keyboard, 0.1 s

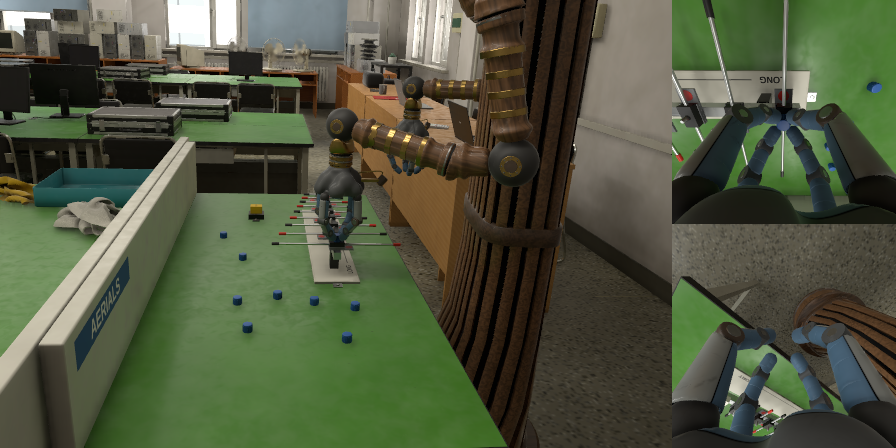R 275 460 2046, 0 100 0, 10 0 -99, 39, tips 0 -29 179, 29 0 179, 0 29 179, -29 0 179. L 24 502 1443, 0 100 1, 78 1 -63, 18, tips 0 18 177, 19 0 178, 0 -20 178, -19 0 177. Base. Camera 624, 1 31 95, 100 -4 0

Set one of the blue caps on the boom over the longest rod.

L> r6 s1 z16 thumb 0 4 1 index 5 0 1 middle 0 -5 1 ring -4 0 1
